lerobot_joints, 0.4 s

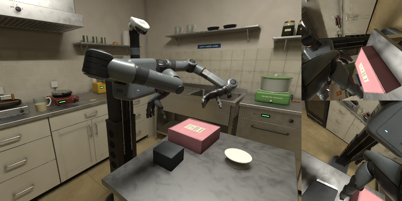R joints 82 74 -88 127 -63 80 73, 292 -124 211, 16 -3 -99, -97 18 -16, 96, tips 17 -10 123, 29 104 124, 6 104 125, -18 104 121. L joints 63 80 -91 74 -27 99 -17, 472 289 193, 13 -78 -61, 99 15 1, 94, tips 16 9 123, 29 -102 125, 6 -102 124, -18 -102 121. Torso joints 770. Base. Camera 727 -779 512, -56 78 -26, 81 58 -1
{"right_j1.pos": 81.7, "right_j2.pos": 74.4, "right_j3.pos": -87.7, "right_j4.pos": 127.4, "right_j5.pos": -62.6, "right_j6.pos": 79.5, "right_j7.pos": 72.8, "right_grip.pos": 100, "right_thumb_x.pos": 17.2, "right_thumb_y.pos": -10.2, "right_thumb_z.pos": 122.8, "right_index_x.pos": 28.8, "right_index_y.pos": 103.7, "right_index_z.pos": 124.1, "right_middle_x.pos": 5.6, "right_middle_y.pos": 104.2, "right_middle_z.pos": 125.0, "right_ring_x.pos": -17.7, "right_ring_y.pos": 103.6, "right_ring_z.pos": 121.3, "left_j1.pos": 63.4, "left_j2.pos": 80.1, "left_j3.pos": -91.1, "left_j4.pos": 73.7, "left_j5.pos": -27.4, "left_j6.pos": 98.8, "left_j7.pos": -17.2, "left_grip.pos": 98, "left_thumb_x.pos": 16.4, "left_thumb_y.pos": 8.6, "left_thumb_z.pos": 123.2, "left_index_x.pos": 28.6, "left_index_y.pos": -101.7, "left_index_z.pos": 124.6, "left_middle_x.pos": 5.6, "left_middle_y.pos": -101.6, "left_middle_z.pos": 124.4, "left_ring_x.pos": -17.5, "left_ring_y.pos": -101.6, "left_ring_z.pos": 121.1, "t1.pos": 770.1, "forward.pos": 0.0, "left.pos": 0.0, "turn_left.pos": 0.0}

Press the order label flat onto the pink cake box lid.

{"done": true}
